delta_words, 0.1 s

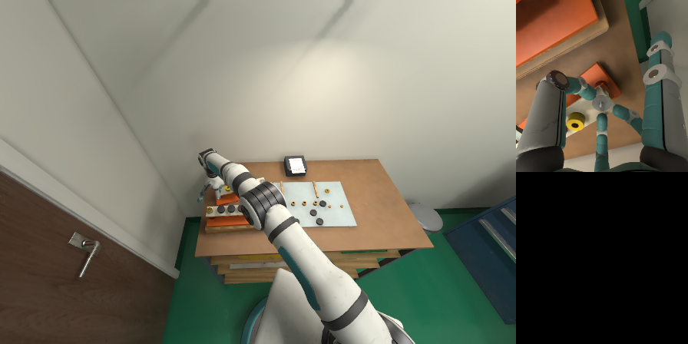R -208 813 555, 0 100 0, -25 0 97, 35, tips 0 -27 132, 100 -32 140, 15 20 132, -15 20 132, -99 -32 141. Base. Camera 1738, 0 76 65, 100 0 0

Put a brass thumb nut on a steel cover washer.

R left 1 up 4 open 5t500498501i510496491m502503501r499503501l489497492
